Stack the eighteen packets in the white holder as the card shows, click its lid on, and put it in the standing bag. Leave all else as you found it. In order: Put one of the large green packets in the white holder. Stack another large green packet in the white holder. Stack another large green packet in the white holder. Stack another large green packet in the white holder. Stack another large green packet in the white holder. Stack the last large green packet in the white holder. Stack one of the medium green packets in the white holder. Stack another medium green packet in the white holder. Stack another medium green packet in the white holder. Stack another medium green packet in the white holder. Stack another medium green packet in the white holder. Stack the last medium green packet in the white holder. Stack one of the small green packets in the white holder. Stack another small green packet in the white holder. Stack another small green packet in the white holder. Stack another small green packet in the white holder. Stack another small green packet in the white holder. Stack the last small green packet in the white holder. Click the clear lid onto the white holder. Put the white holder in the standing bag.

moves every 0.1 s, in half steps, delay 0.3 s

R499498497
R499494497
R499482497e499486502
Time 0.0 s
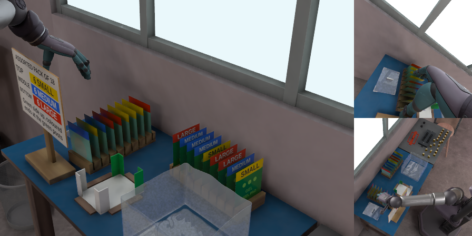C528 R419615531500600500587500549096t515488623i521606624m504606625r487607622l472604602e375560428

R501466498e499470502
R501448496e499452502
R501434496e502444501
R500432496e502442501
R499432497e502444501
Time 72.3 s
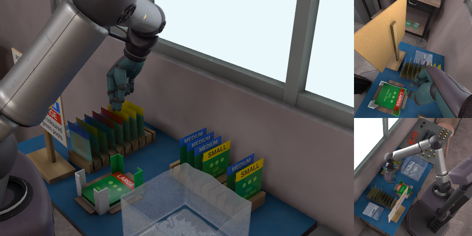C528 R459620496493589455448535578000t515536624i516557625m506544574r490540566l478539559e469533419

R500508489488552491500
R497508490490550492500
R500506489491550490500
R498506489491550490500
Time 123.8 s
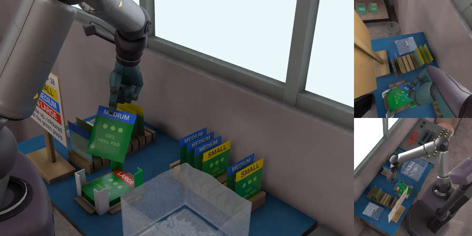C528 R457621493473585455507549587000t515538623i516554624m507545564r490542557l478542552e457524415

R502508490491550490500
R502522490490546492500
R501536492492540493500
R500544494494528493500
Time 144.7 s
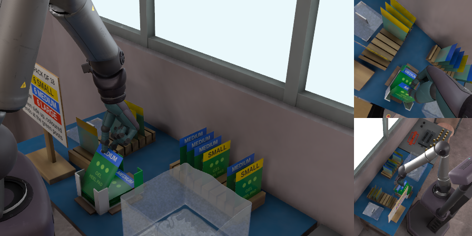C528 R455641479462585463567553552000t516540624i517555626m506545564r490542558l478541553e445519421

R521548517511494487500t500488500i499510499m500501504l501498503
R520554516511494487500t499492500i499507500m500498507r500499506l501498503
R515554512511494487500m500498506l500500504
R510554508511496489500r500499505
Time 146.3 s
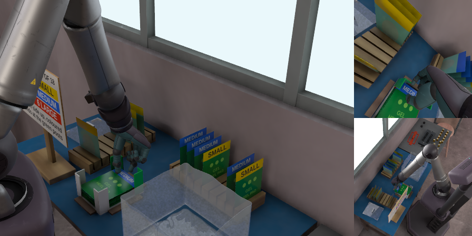C528 R464661487479594475570533564015t515525624i515568626m507543574r490541566l478539559e449525439

R577446472510452502500
R580450471510448502500e575536360
R581452469513448501500e579552355
R583454468513448501500e577566356
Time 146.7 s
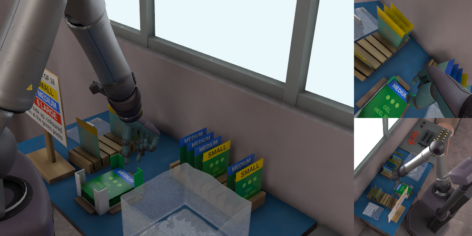C528 R471651484483595475559530575015t515525624i515568626m507543574r490541566l478539559e453523423

R583456468513448501500
R583458468513448501500
R582462470513446501500
R582468470513446501500
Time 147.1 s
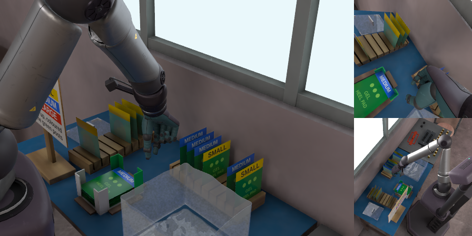C528 R484644480489597477535526590015t515525624i515568626m507543574r490541566l478539559e465529402

R582472470513448501500
R582476470513448501500
R581478469513448501500
R581482469513448501500
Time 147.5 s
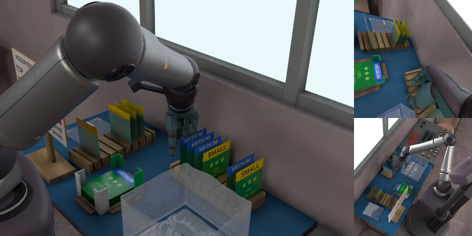C528 R497638476494598480508520598015t515525624i515568626m507543574r490541566l478539559e475543384

R581486469511448500500
R581488469511448500500
R580490471510446502500
R579490473510448502500e541570528
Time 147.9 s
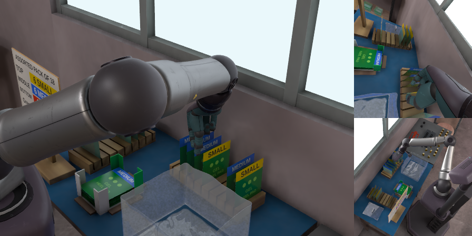C528 R511634471499599486480513597015t515525624i515568626m507543574r490541566l478539559e482558376

R577492474510450502500e538564536
R569498475509454499500e534556541
R550510481506466500500
R530522488504478500500
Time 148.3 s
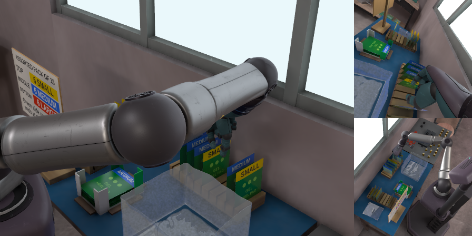C528 R524633467501600492453507588015t515525624i515568626m507543574r490541566l478539559e488570377

R513520494
hold
hold
hold
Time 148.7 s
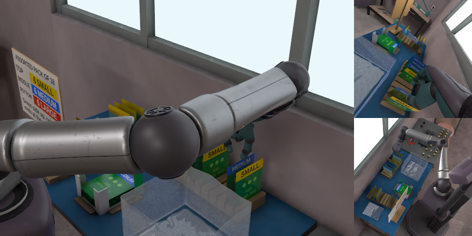C528 R533634464502600497436503577015t515525624i515568626m507543574r490541566l478539559e493577382

hold
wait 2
R496504499t500511500i500490500
R496510500t500504499i500495499m500501500r500500499
R496520499t500503500i500496500r500499500
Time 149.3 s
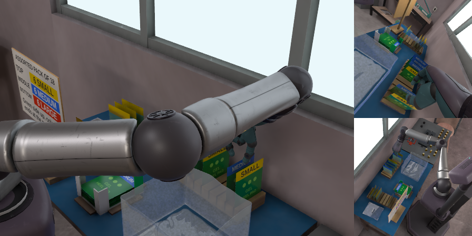C528 R534635463502600498434503575015t515525624i515568626m507543574r490541566l478539559e493579383

R498526499t500504500i500496500
R499526497t500502500
R501522498t500504500
R499514497i500496499r500501500
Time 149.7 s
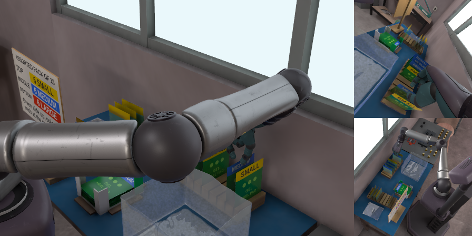C528 R534637463502600498434503575007t515531624i515562625m507544574r490540566l478539559e493579383

Rt500507498i501492497m500500498r500501498l501501498
R498502499t500501500i500498500m499500500r500501500l501500500
Ri500503501l500500501
Rt501500500i500501500l500500501
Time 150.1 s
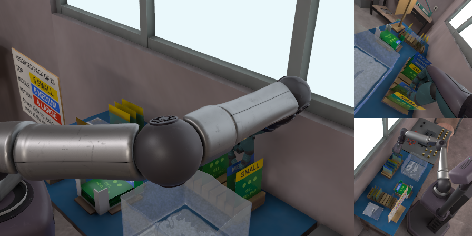C528 R534641463502600498434503575000t515535624i516557625m507544574r490540566l479539559e494581383

Rt500500501i500502500m500500501
Rt500504500i500496500
Ri500498501
Rt500505500i500496500
Rt500502499i500498499
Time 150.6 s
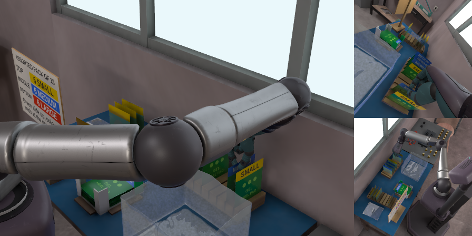C528 R534641463502600498434503575000t515537624i516556625m506544574r490541566l479539559e494581382

Rt500506498i501494497m500500498r500500498l500500499
Rt500507497i501493497m500500497r500500497l500500497
Rt501507498m500500497l501500497
Rm500500497r500500497
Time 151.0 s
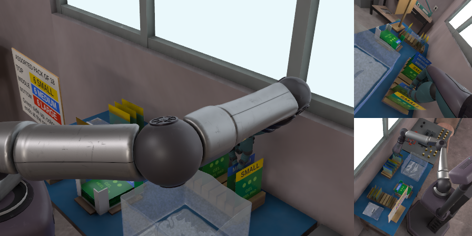C528 R534641463502600498434503575000t515539625i516554626m506544574r490541566l479539559e494581382

R498496499i501493498m500500497r500500497l501501498
R498486499m500500497l500500498
R497470501m500500497r500500497l500500498
R497444501m500500497l500500498
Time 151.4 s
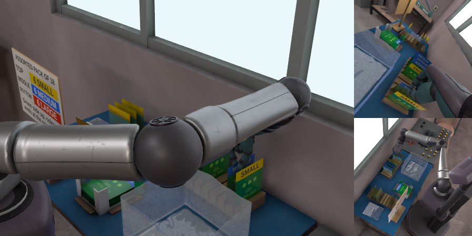C528 R534641463502600498434503575000t515539624i516554625m506544570r490541562l479539556e494581382

R495418502498500499500
R495390502m500500497r500501498l500501499e489452511
R490374505498502499500e487446512
R472376513496512500500
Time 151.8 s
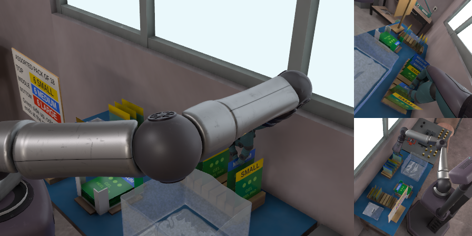C528 R534636463502600498435503576000t515539624i516554625m506544567r490540559l479540553e493579383

R449386521489524502500
R427406528484536502500
R414424534481542504500
R410440534481546504500
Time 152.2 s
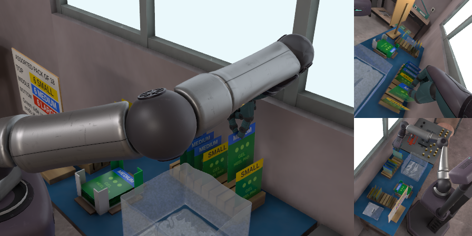C528 R532617464502600496437505577000t515539624i516554625m506544564r490541558l478541553e491571384

R407448535480548503500e449420498
R407456535480548503500
R407462535480548503500
R407472535480548503500
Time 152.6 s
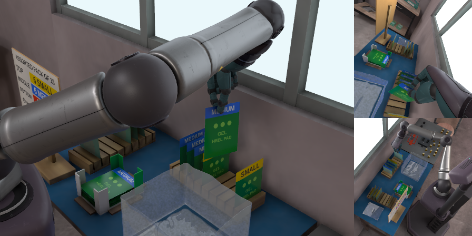C528 R519605469499599486456512589000t515539624i516554625m506544564r490541558l478541553e484557383

R407482535480548503500
R408494533480548503500
R408504533480548503500
R408514533480548501500
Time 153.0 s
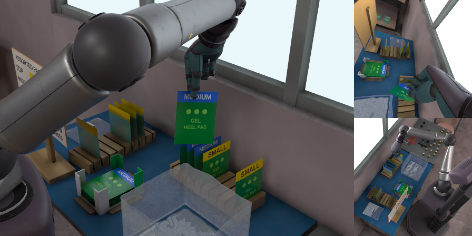C528 R505599474492597475480523595000t515539624i516554625m506544564r490541558l478541553e476544384

R408524533482548502500
R409536531482548502500e450452545
R409548531481548504500
R409558531480548503500
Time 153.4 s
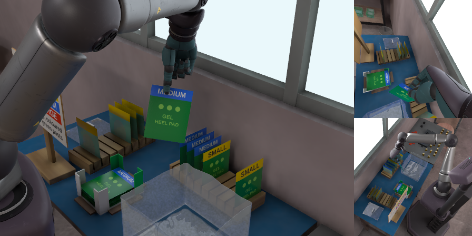C528 R490600480484593468504533594000t515539624i516554625m506544564r490541558l478541553e466533389

R409566531480548503500
R409570531480548501500
R411574530480548501500
R421580527482544502500
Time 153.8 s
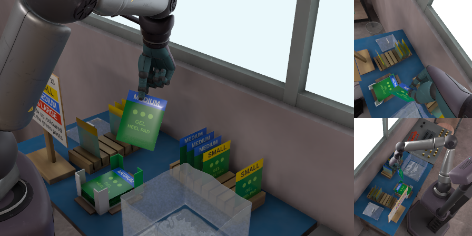C528 R476608485473589464527543586000t515539624i516554625m506544564r490541558l478541553e459526397

R434586522487536501500
R456576513491524501500e519512550
R476560506
R489536500
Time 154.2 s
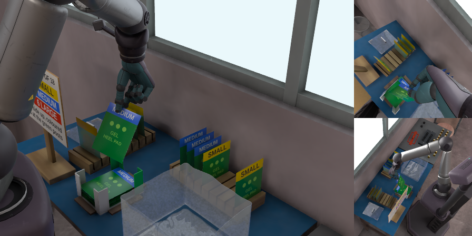C528 R462620490462585462547552571000t515539624i516554625m506544564r490541558l478541553e455522409

hold
hold
hold
hold
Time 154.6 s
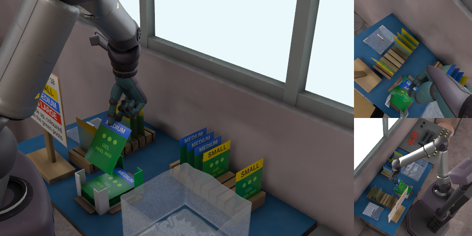C528 R458629492459583463552555566000t515539624i516554625m506544564r490541558l478541553e458524416

R506506490
R512516479
R523530464500502500500
R526538454
R518538458
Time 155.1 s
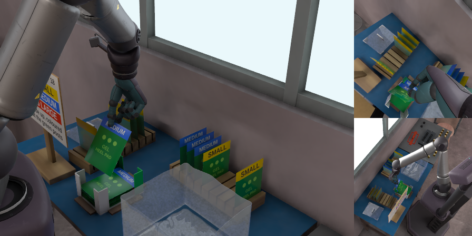C528 R458630491459583463552555566000t515539624i516554625m506544564r490541558l478541553e458524416

R505532464
R493520474
R484512479
R479504483
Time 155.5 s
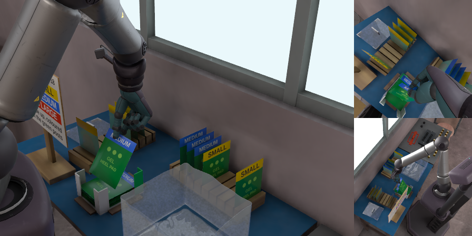C528 R461636485459583463552555565000t515539624i516554625m506544564r490541558l478541553e459525414

R475502486
R475500488500502500500
R477502487497506497500
R482504485492514493500
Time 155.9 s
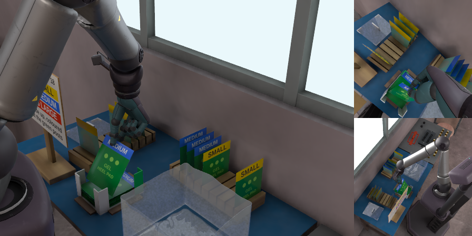C528 R459638482459583463552555565000t515539624i516554625m506544564r490541558l478541553e458524413

R487506484489522489500
R489508485487524489500
R492508488489524489500
R495504492492516493500
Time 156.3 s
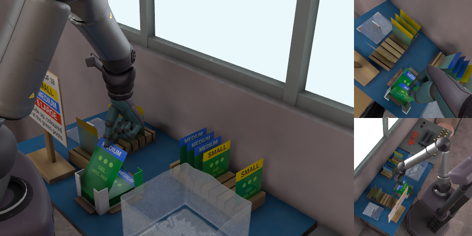C528 R456638480459583463556555562000t515539624i516554625m506544564r490541558l478541553e455522413

R498502495
hold
hold
hold
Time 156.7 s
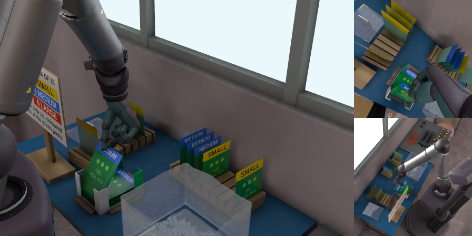C528 R455640479459583463566555551000t515539624i516554625m506544564r490541558l478541553e451521417

R499504497501500496500t501505498i501496498r500501499
R500512500504498495500t500502500i500498500r500501500e506504502
R506522507507496494500t500499500i500501500r500499500
R513530511509494493500t500497500i500503500r500499500
R518538515512494490500t500495500i499505500
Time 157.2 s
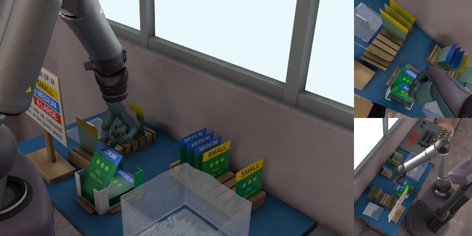C528 R455640479460584463567554551000t515539624i516554625m506544564r490542557l478541553e450520418

R521544517513494488500t500486500i498514500m500499504r500500503l500500502
R521548517513494488500t500489500i499512500m500500504r500500504
R520552516513494488500i499508500m500500503r500499503l501497503
R515554510513496488500t500498500i500502500m500500502r500500502l501498503
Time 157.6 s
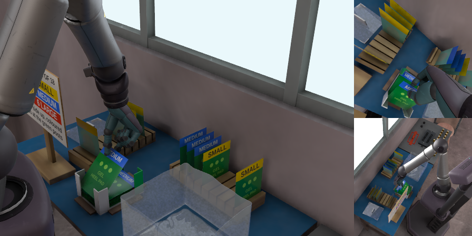C528 R457645481464587466567549555001t515535624i516558626m506544564r490541558l478541553e453522420

R510554506512496490500m500500502r500500502l501499503
R505548504512498490500m500500502r500500502l500500502
R503540503510498491500m500500502r500500502l500500502
R505528504m500500502r500500502
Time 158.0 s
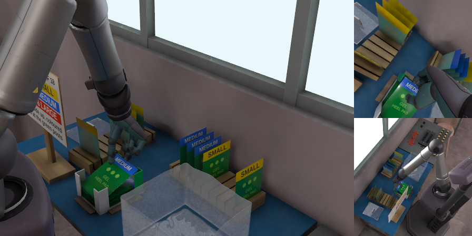C528 R461654484471591471569541560015t515526624i515568626m506544569r490541562l479538557e455524426

R509518505m500500502r500500502
R512510509503500497500m500500502l500501501
R514502509503498497500m500500502
R509488505m500500502
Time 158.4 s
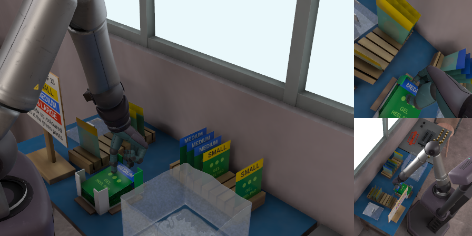C528 R462660485475594476570535563015t515525624i515568626m506543571r490541565l479538559e454526433

R507472503503496497500
R517450500505488498500
R527434497507476498500e510484418
R542432497507464498500
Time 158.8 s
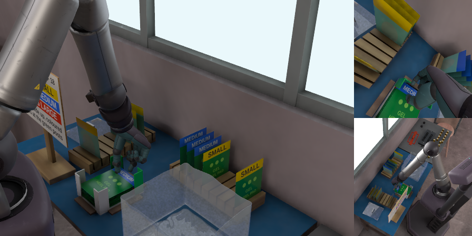C528 R464661487476594477570533564015t515525624i515568626m506543573r490540566l479539560e454526435

R551440496508456501500
R557448496510450502500
R558454494510448502500
R558454494511448500500
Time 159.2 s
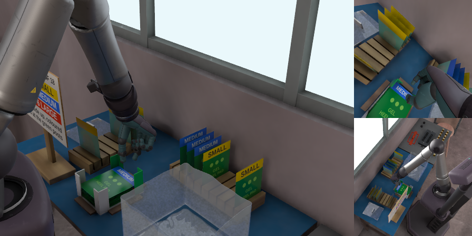C528 R468651487481595477561530573015t515525624i515568626m506543574r490540566l479539560e455524425

R558456494511448500500
R558458494513448501500
R560462495513448501500
R560466495513446501500e569590415
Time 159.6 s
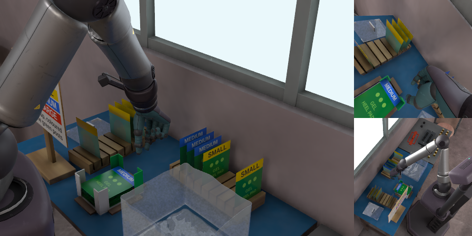C528 R478644486486596477538527588015t515525624i515568626m506543574r490540566l479539560e464528409

R560470495511446498500e564594428
R560472495511446498500e560596439
R560476495511448500500
R558478494511448500500
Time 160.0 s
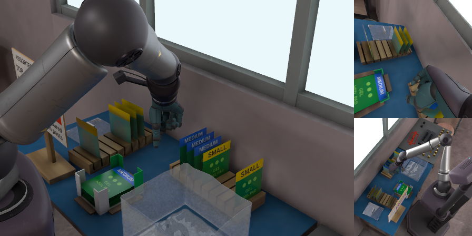C528 R487638486492598480511521597015t515525624i515568626m506543574r490540566l479539560e475539394

R558482494511448500500
R557486496511448500500
R557488496511448500500
R557490496511448500500
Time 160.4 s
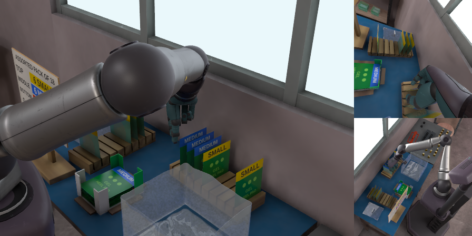C528 R497635486498599484483515597015t515525624i515568626m506543574r490540566l479539560e484554386

R557490496511448500500
R555492496511450500500e532566527
R551498496509454499500
R536510497506466500500
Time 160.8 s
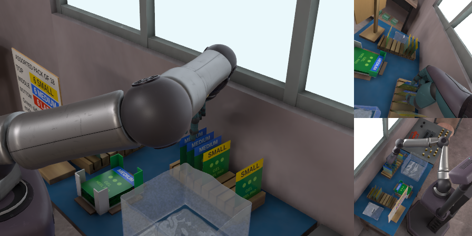C528 R506633485501600490457509590015t515525624i515568626m506543574r490540566l479539560e490566385

R522520498504478500500
R510520497
hold
hold
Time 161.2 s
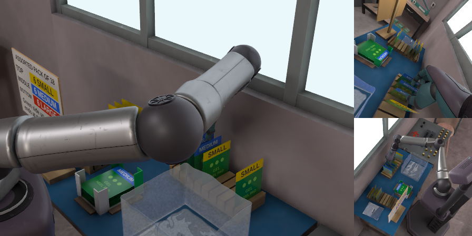C528 R514633485503600496437505577015t515525624i515568626m506543574r490540566l479539560e494575389

hold
hold
R499504497t500506500i500494500
R501512498t500511500
R501520496t500505500i500494500
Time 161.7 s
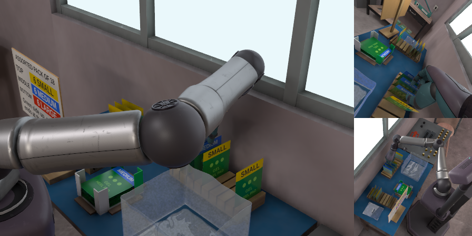C528 R515635485503600497434505575015t515525624i515568626m506543574r490540566l479539560e495578390

R501526496t500505500i501494500
R501526496t500502499i500496499
R500522496t501508498i501492498m500500498r500500498l500500498
R499514497t500502499i500497499m500500501r499500500l501500500
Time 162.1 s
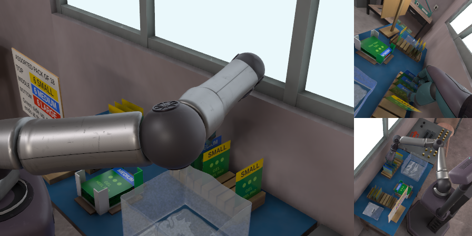C528 R516637485503600496434505575004t515533625i515562626m506543574r490540566l479539560e495578390

R499508497t500504499i501495499m500500499r500500499l500500499
Rt500503499i501496499m500500497r500500497l500500497
Rl500500497
Rm500500497r500500497
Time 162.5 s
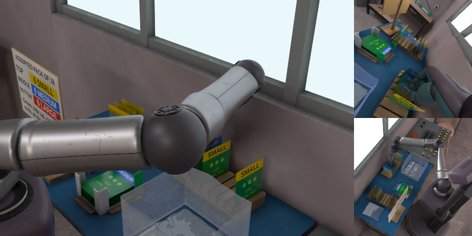C528 R516641484503600496434505575000t515538623i516556624m506543573r490540565l479539559e496580389

Rt500503499m500500497r500500497l501501498
Rm500500497l501501498
Rm500500497r500501497l500501498
Ri500497499m500500497l500501498
Rm500501498
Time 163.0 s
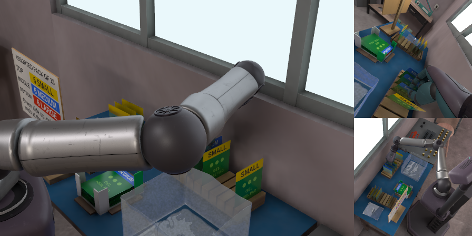C528 R516641484503600496435505575000t515539623i517554624m506543569r490540561l479540556e496580389

R498496499m500501498r499501499
R498486499l500500499
R497470501
R497442501t501503499
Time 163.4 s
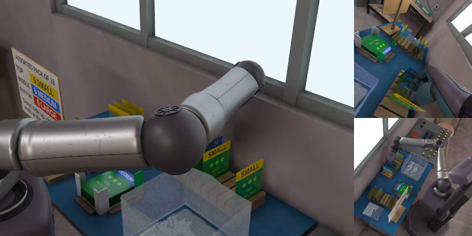C528 R516641484503600496435505575000t515539623i516554624m506544565r490541558l479541553e496580389

R495418502500502500500e492466503
R488400504497508501500e488454504
R481398505493518502500
R472422506489530502500
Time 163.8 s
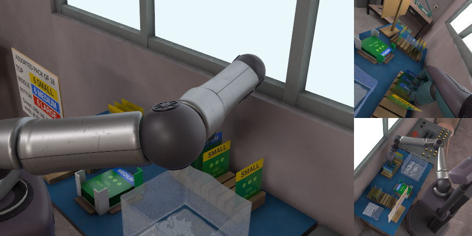C528 R516636484503600496435505575000t516539623i516554624m507545565r490542558l478541552e495578389

R464450505484540502500
R459474506481546504500
R459484508480548503500
R459488508480548503500
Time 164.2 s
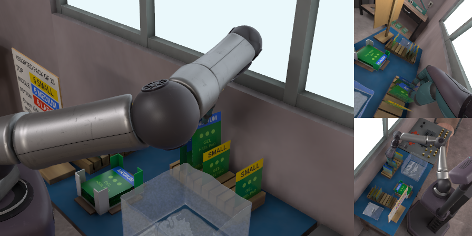C528 R513622485502600492443507582000t516539623i516554624m507545564r490542558l478541552e493570390

R459490508480548503500e470442510
R455490506480548503500e470442512
R450492507480548503500
R446494507480548503500
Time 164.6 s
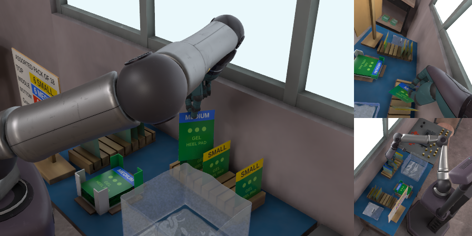C528 R507619486497598481465516592000t516539623i516554624m507545564r490542558l478541552e488559390

R441496509480548503500
R435498507480548503500
R430500510480550501500
R424502509480550501500
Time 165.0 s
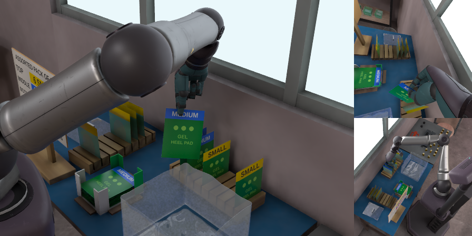C528 R499618487489595472490527596000t516539623i516554624m507545564r490542558l478541552e483550392

R417504509480550503500e447440538
R410506511480548503500e446446541
R404510510480548503500e444448545
R398512510480548503500e443450549
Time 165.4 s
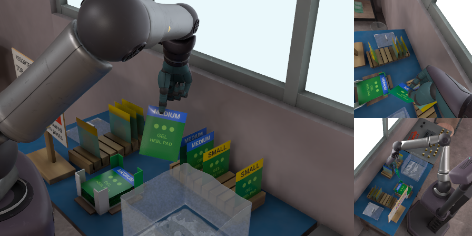C528 R487618488479592466515537592000t516539623i516554624m507545564r490542558l478541552e475539397

R393516510480548503500e444454551
R400528509482544502500e454466553
R412542507485540501500e469478552
R438548504489528500500e488492543
